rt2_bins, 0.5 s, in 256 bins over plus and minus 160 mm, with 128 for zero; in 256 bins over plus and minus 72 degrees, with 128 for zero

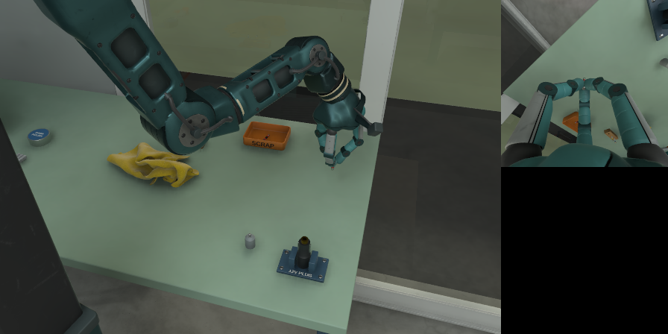R 490 -200 117, 0 1 -100, -58 81 1, 1, tips 0 -10 151, 7 4 152, -8 4 151. Base. Camera -250 -445 708, 67 40 -62, 50 -87 -3

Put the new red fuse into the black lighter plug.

0 123 81 128 129 128 112 255 128 128 128 129 128 129 127 128 129 128 128 128
